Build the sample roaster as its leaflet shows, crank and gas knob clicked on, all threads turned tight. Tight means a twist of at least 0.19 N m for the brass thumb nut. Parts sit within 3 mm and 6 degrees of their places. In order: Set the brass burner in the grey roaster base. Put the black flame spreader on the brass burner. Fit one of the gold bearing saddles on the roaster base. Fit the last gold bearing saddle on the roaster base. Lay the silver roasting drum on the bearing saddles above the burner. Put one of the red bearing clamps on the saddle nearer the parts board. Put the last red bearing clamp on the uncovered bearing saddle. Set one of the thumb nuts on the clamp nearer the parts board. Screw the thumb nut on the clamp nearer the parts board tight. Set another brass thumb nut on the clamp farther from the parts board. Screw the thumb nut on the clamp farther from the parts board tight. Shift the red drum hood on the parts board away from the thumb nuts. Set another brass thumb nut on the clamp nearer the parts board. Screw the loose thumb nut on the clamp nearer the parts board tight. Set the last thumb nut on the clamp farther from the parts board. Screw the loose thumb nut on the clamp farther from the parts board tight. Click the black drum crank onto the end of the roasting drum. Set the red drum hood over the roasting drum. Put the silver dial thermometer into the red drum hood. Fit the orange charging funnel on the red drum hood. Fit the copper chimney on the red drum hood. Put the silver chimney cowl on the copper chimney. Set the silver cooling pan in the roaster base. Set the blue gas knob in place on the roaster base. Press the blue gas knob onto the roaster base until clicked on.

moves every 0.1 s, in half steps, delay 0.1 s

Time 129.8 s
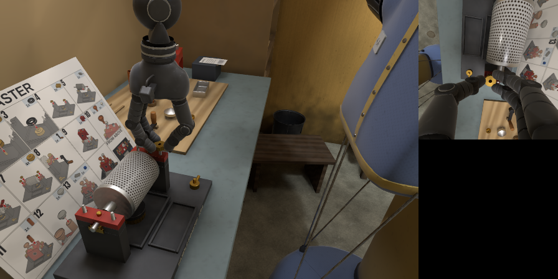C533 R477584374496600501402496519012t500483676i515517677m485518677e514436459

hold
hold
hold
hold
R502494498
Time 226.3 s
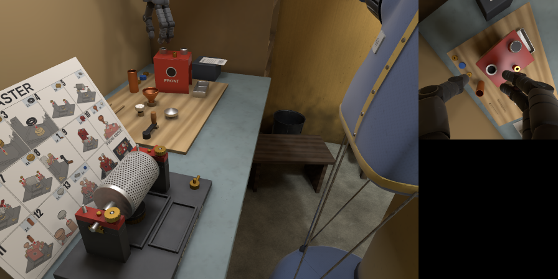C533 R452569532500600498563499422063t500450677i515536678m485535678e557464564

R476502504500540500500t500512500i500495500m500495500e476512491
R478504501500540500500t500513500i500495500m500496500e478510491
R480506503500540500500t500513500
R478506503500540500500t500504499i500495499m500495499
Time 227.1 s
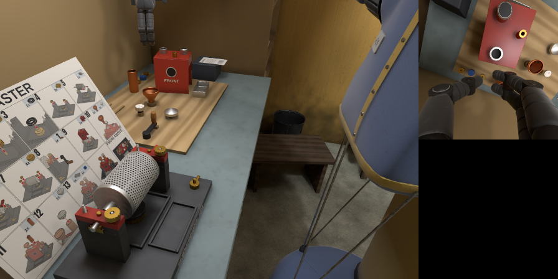C533 R442573535499600497507497400018t500478674i515518676m485519676e549469561

R478510503500540500500t500495503
R478516503500540500500t500493503i500507502
R479516505500540502500
R478518503500540502500
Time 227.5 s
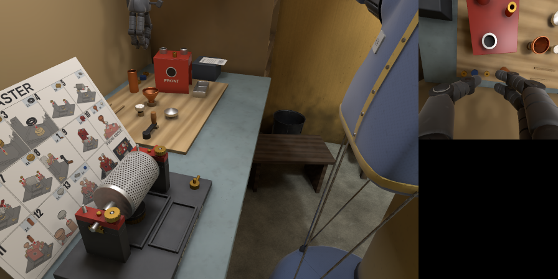C533 R437576536499600497476497403027t500474676i515524678m485524678e545470558

R478520503500540500500
R478526503500538500500
R478532503500538500500
R480544503500538500500e475536494
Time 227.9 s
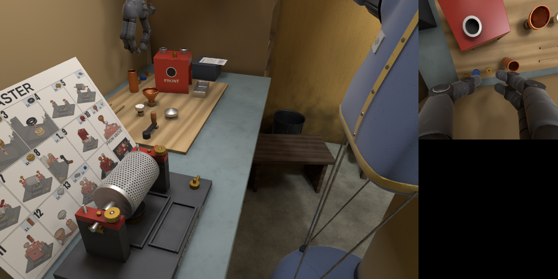C533 R431583537498600497446496416028t500474677i515525678m485524678e539477557

R482552503500536502500e475536494
R486556500500528502500
R492560501500518502500
R496554499500508502500
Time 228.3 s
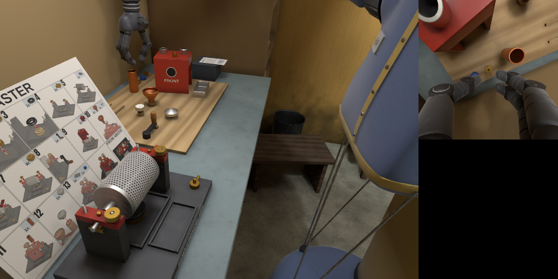C533 R427594538498600497430496429028t500474677i515525678m485524678e536482557

R502548498
R504536497
R504528497500500500500
R502518498
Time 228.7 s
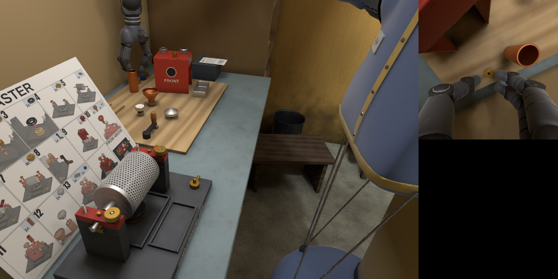C533 R427605538497600497428496430028t500474677i515525678m485524678e534489558

R502514498
R502506498
hold
R502496498
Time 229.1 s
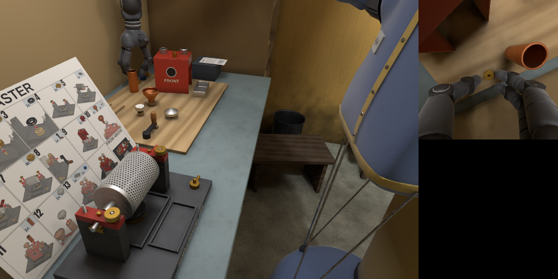C533 R427608538497600497428496431028t500474677i515525678m485524678e534491558

hold
R502498498
R504508497
R507518495
R506520497
R504514497e491510495
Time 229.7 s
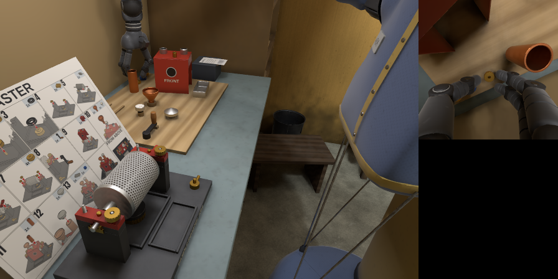C533 R428611538497600497428496431028t500474677i515525678m485524678e534493558

R502510498
R502506498
R502502498
hold
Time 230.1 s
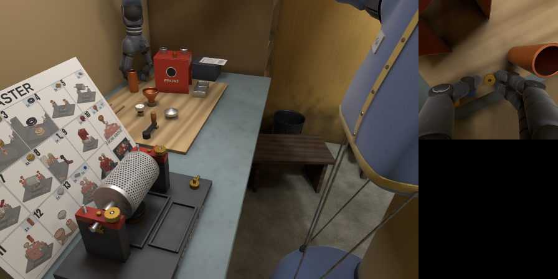C533 R428613538497600497428496431028t500474677i515525678m485524678e533494558

hold
Rt500504500i500496500m500497500
Rt500505500i500495500m500496500
Rt500505500i500495500m500496500
Rt500505500i500495500m500496500
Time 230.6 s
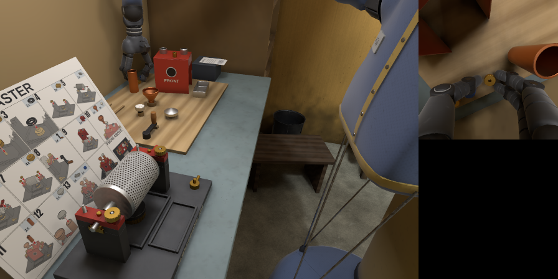C533 R428614538497600497428496431021t500478677i515521678m485522678e533494558

Rt500505500i500495500m500496500
Rt500505500i500495500m500496500
Rt500501500i500499500m500501500
Rt500503498i500498498m500498499
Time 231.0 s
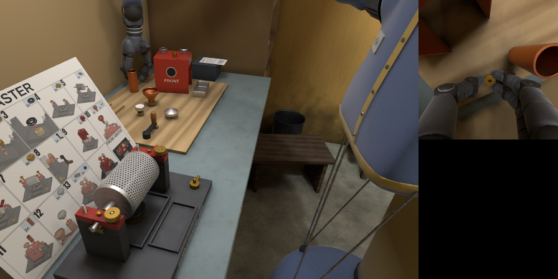C533 R428614538497600497428496431014t500482677i515517679m485519678e533494558

Rt500506497i500495498m500496498
Rt500508497i500494498m500494498
hold
R502494498
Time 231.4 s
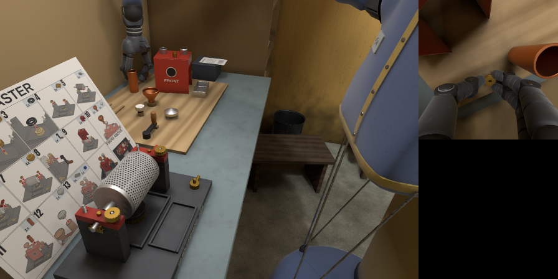C533 R428614538497600497428496431012t500483676i515517678m485519678e533494558

R502490498t500506498i500494498
R502482498
R502472498
R502458498
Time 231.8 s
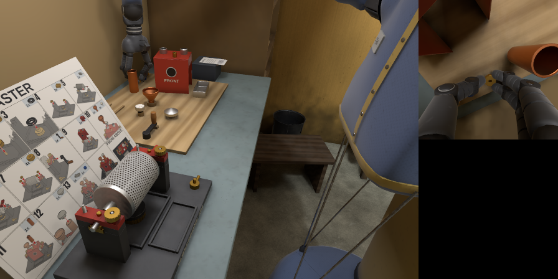C533 R428612538497600497428496431012t500483676i515516678m485519678e534492558

R502446498
R502432498e501470492
R503422495500496500500e502462490
R505410479500484500500
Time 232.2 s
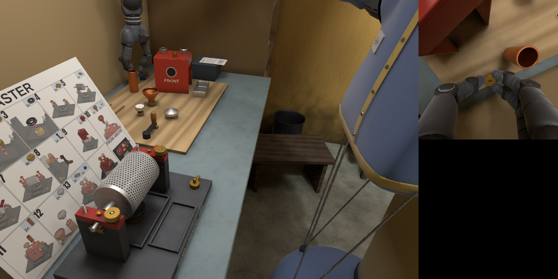C533 R428602538497600497428496431012t500483676i515516678m485518678e535488558

R510412460502468500500
R513432439502452498500
R516458427500442498500e488466475
R517478425500436498500e489474477
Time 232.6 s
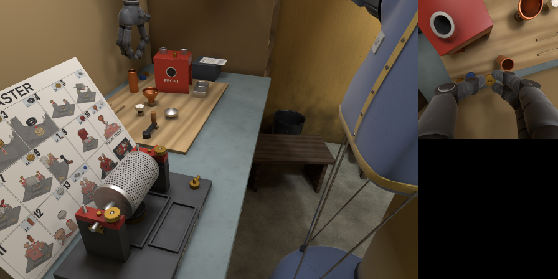C533 R430585530497600497446496416012t500483676i515516678m485518678e537477555

R519488426500436498500e487480478
R519494424500436500500e484482476
R517494423500438500500e484482474
R517492425498438498500e482482472
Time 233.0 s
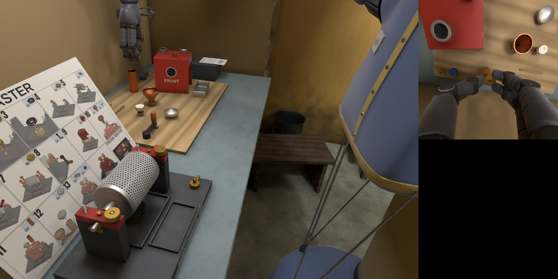C533 R433582514499600497491497400012t500483676i515516678m485518678e535471551

R517490423498436498500
R519492422500436500500
R519494424500438500500
R517492425500438498500e481480464
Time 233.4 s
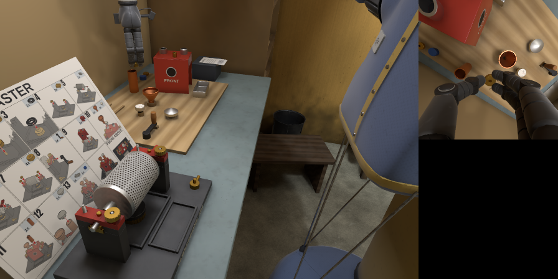C533 R437581498501600497538497408012t500483676i515516678m485518678e532466545

R517492425498436498500e480476460
R517492423498436500500
R519492422500438500500
R519492424500438500500
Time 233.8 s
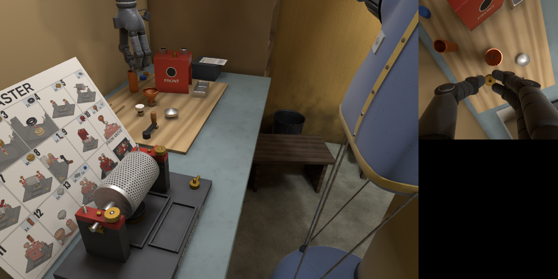C533 R441580480502600498580497440012t500483676i515516678m485518678e528459534

R519492424500436498500
R517492425500436498500e481476452
R517492423498438500500e483474450
R517492423498438500500
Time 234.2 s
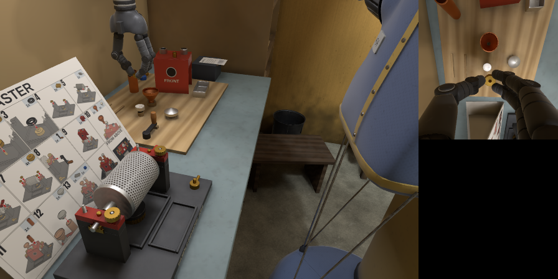C533 R444579463503600500599497484012t500483676i515516678m485518678e524453524

R519492424500438500500
R517492425500438500500
R517492423498436500500
R519492424498436500500e486478445
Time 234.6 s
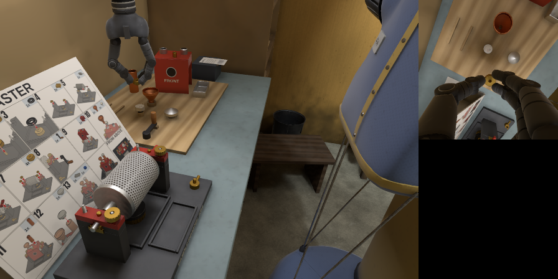C533 R447578449503600502597497525012t500483676i515516678m485518678e521449516

R519492424500438500500
R519492422500438500500
R519494422500436500500
R517494425500436500500
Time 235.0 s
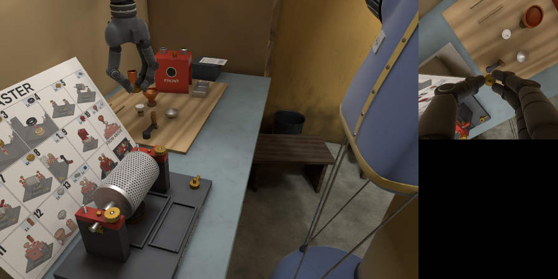C533 R452577431501600503570497572012t500483676i515516678m485518678e518442500

R517492425498438500500e493480440
R517492425498438500500
R519492424500438500500
R519492424500436500500
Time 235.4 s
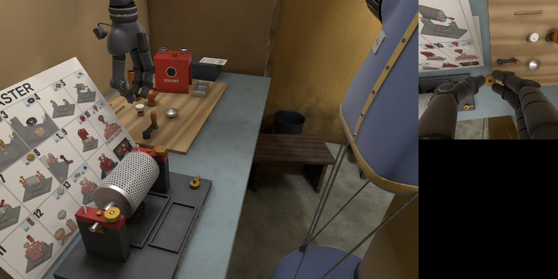C533 R455576415500600503528497596012t500483676i515516678m485518678e518437486

R517492425500436500500
R517494427500438500500e501484437
R517494425498438498500e503484437
R517494425498436498500
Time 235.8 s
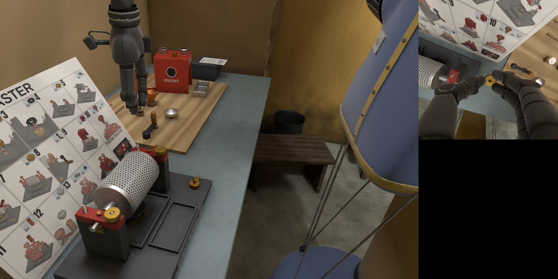C533 R458576400498600503487496599012t500483676i515516678m485518678e518433475

R517494427500438500500
R516498433500446500500
R514502441498452500500
R511510454498462500500
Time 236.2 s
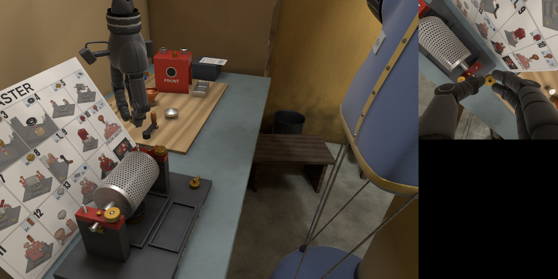C533 R462575385497600502444496583012t500483676i515516678m485518678e519430461

R509514466500472500500
R505520481500484500500
R503520492
R502512498
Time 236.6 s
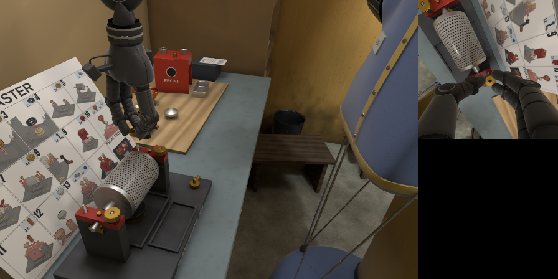C533 R463578378497600502427497569012t500483676i515516678m485518678e518431455

R502502498
hold
hold
hold
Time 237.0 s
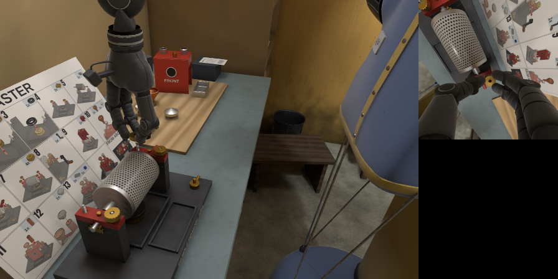C533 R463580377497600501427497569012t500483676i515516678m485518678e517432455

hold
R502500500
hold
R502500498
hold
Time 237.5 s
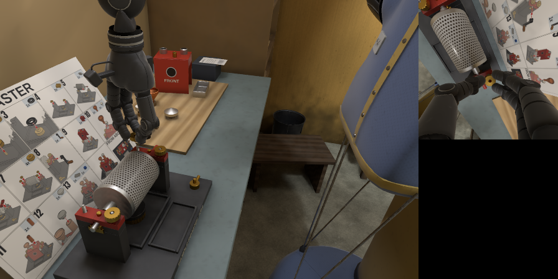C533 R463581377497600501427497569012t500483676i515516678m485518678e517432455

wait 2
R502500500
R504502497
R504504497502498500500
R504504497
R504506497
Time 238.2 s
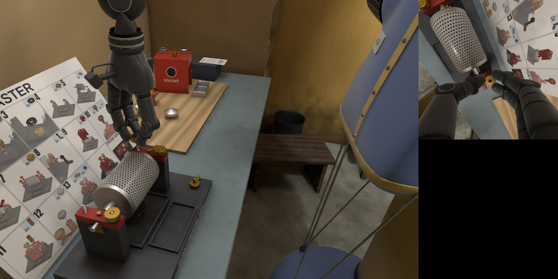C533 R464582377497600502427497568012t500483676i515516678m485518678e517432454

R504506497
R502506498
R502506498
R502508498
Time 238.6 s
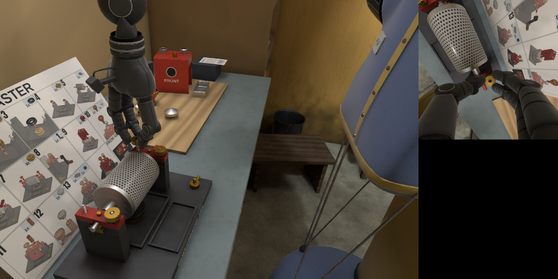C533 R464583377497600502427496568012t500483676i515516678m485518678e516433454

R502508498
R502506498
R502506498
R502504498
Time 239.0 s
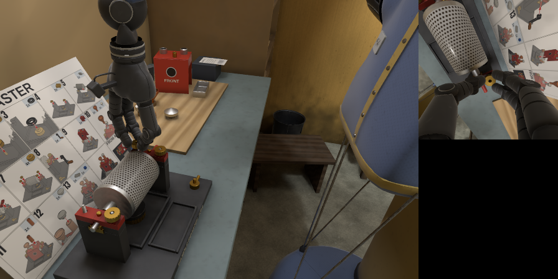C533 R464585377497600502427496568012t500483676i515516678m485518678e515435453

hold
hold
Rt500503499i500497499m500497499
Rt500499500i500499500m500499500
Rt500498500i500502500m500502500
Rt500497500i500503500m500503500
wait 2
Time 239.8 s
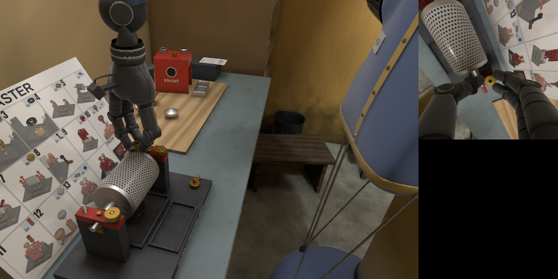C533 R464586377497600502427496568017t500480676i515519678m485521678e515435453

R502496500500492498500
R500492502497476496500
R498490502495474497500
Rt500499500i500501500m500498500
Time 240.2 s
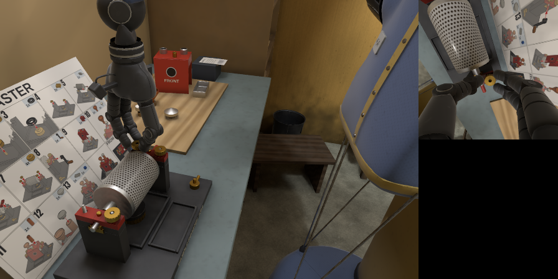C533 R464585378499600500420499560019t500479676i515520678m485522678e515434454

hold
Rt500499500m500499500
hold
Rt500505500i500495500m500496500
Rt500505500
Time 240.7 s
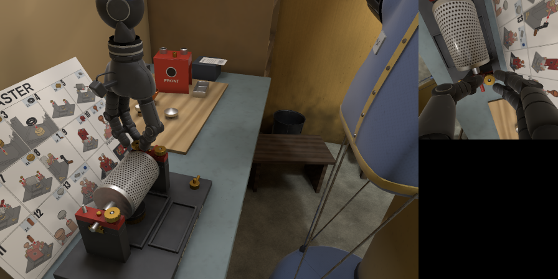C533 R464585378499600499418499557019t500478676i515520678m485520678e516434455

Rt500505500i500495500m500496500
Rt500499500i500495500m500499500
R502498498t500501500i500499500
Rt500513495i500491496m500491497
Rt500524489i500483492m500483493
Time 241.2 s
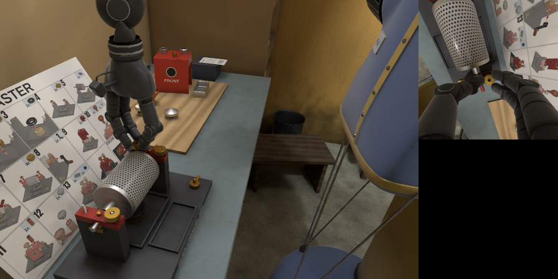C533 R464585378499600499418499557010t500483677i515515678m485516678e516434455

Rt500521490i500484493
R502500498500522500500t500513494i500488495m500488495e492510501
R501502496500564500500t500511495m500488495
R501502496500594500500t500512495i500488495m500487495
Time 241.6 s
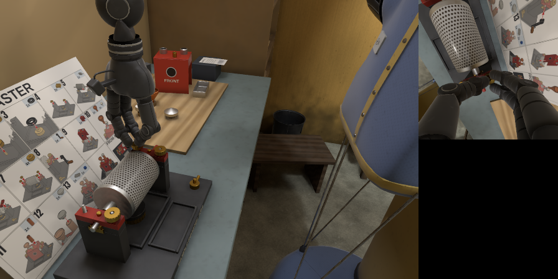C533 R463585378499600500432499573000t500491673i515512677m485514677e514436457

R501502496500602500500t500512494i500487494
R501502496500604500500t500513493m500486494e472542528
R503502495500606500500i500486494
R503502495500606500500
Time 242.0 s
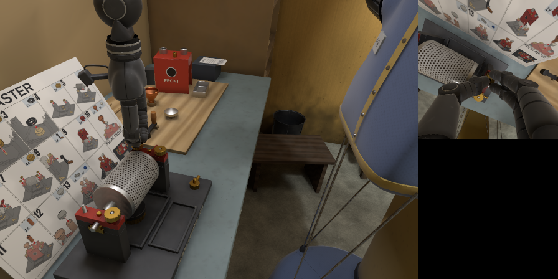C533 R463584378499600500493500600000t500492673i515512677m485514677e510441462

R503502495500604500500t500515492i500485493m500484493e476542526
R503502495500604500500
R503502495500604500500t500516491i500484492m500483492
R503502493498604500500e477546524
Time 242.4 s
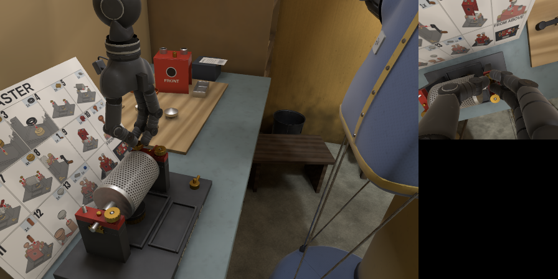C533 R462584378499600500565500576000t500492673i515511677m485514677e506449467

R503502493498602500500t500518490i500483492m500482492
R503502493498602500500
R503502493500600500500t500519489i500482491m500481491e480542517
R503502493498600500500
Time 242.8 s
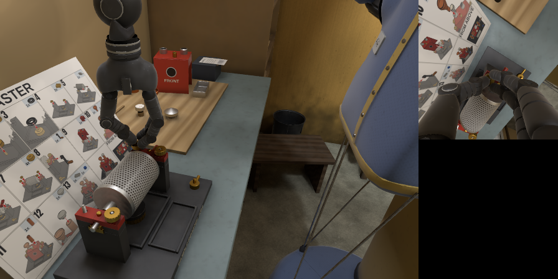C533 R462584379499600500600501501000t500491673i515511677m485514677e501459473

R505502493498600500500t500520489i500481491m500480491
R503502493498600500500t500521488i500480490e484540515
R503502492498600500500
R503502492498600500500t500522487i500479490m500479490
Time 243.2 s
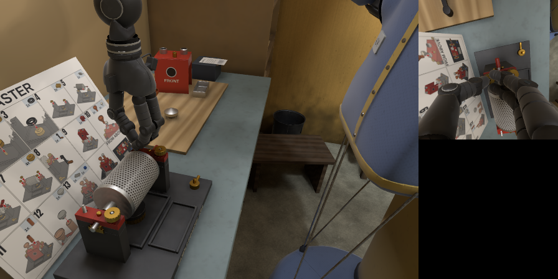C533 R463584379499600500580501440000t500491673i515511677m485513677e499465476

R503502492498600500500e486540512
R503502492498600500500t500524486i500479489m500478489e487538510
R503502493498600502500e487540510
R503502493498600502500
